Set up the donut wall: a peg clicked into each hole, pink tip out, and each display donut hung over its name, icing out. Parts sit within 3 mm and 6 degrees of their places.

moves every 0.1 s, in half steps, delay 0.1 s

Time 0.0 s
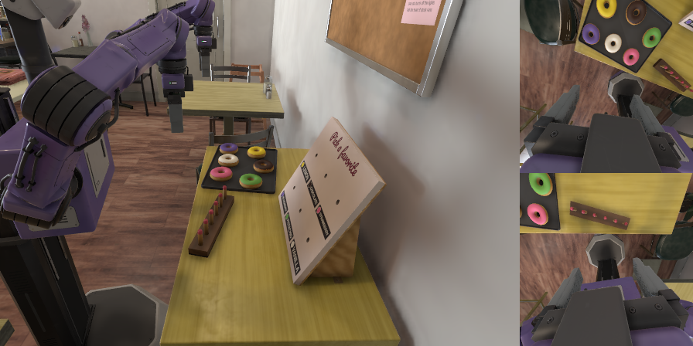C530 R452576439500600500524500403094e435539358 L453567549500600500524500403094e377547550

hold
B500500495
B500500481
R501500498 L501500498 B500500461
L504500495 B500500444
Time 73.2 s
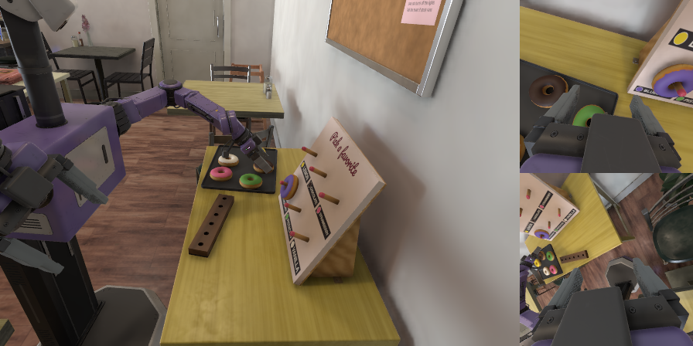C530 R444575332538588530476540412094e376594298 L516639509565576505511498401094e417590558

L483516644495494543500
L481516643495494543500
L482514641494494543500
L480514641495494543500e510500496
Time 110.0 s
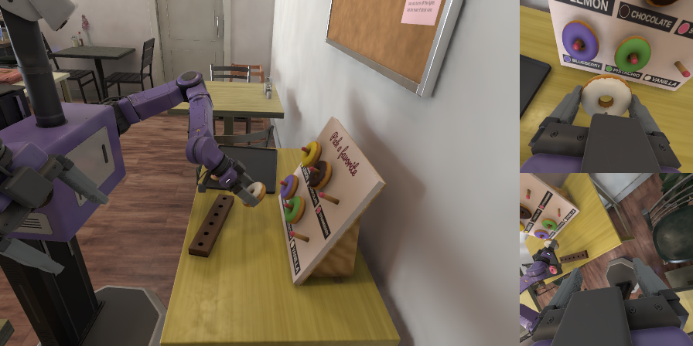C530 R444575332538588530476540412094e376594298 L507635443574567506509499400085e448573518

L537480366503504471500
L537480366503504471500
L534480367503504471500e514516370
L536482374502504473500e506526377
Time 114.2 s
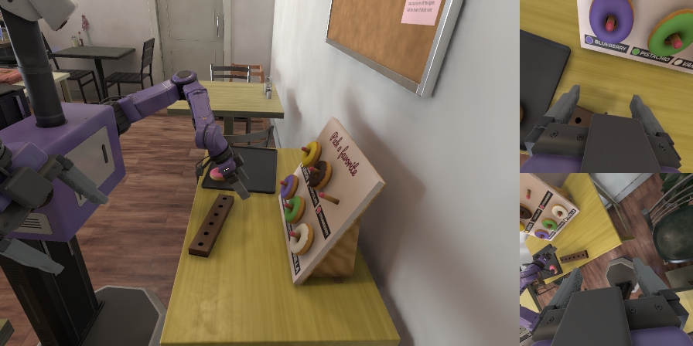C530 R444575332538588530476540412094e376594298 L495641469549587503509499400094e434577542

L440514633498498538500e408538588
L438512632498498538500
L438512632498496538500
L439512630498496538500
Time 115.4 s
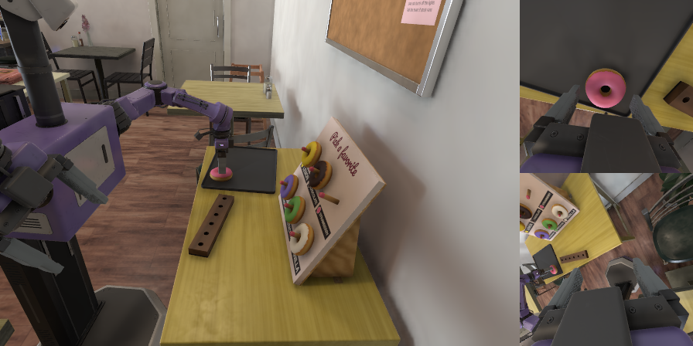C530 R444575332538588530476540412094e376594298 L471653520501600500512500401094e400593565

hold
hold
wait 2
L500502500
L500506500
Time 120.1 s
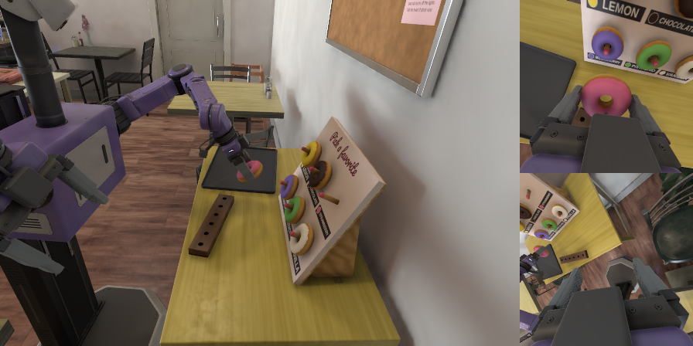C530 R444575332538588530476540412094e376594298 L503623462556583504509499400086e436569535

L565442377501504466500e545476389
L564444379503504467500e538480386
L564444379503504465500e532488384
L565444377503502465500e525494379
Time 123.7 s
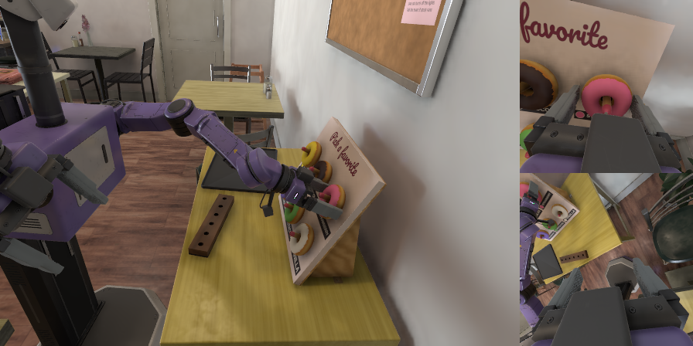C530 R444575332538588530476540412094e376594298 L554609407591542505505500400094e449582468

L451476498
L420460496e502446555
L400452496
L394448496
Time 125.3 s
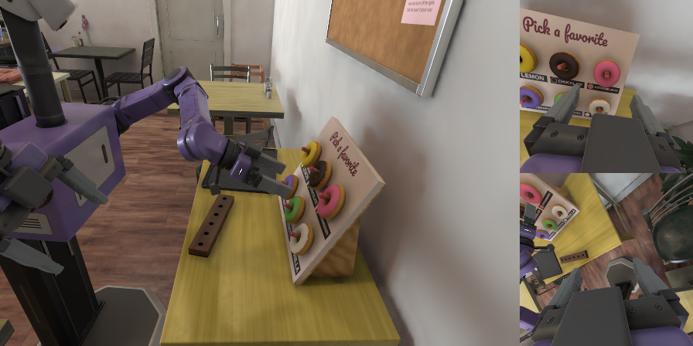C530 R444575332538588530476540412094e376594298 L522595405590542504505500400094e446562482

hold
hold
hold
hold
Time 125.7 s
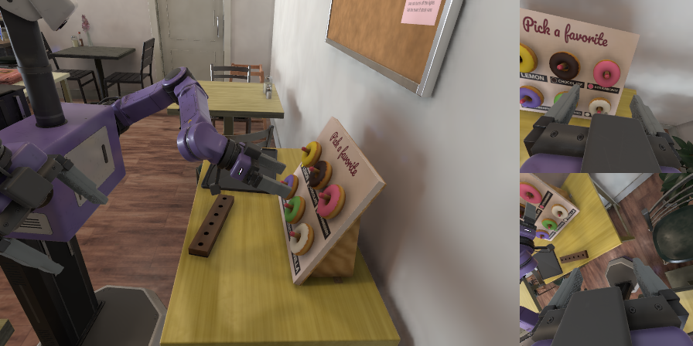C530 R444575332538588530476540412094e376594298 L522595405590542504505500400094e446562482

done
